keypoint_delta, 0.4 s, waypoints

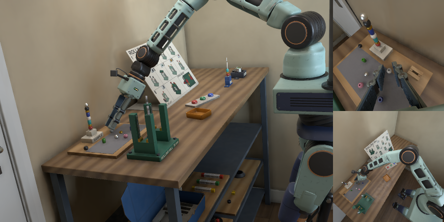R -261 466 1351, -57 77 -29, -45 0 89, 25. Base. Camera 516, -4 31 95, 99 12 0

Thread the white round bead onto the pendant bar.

R500510498499500501499500501
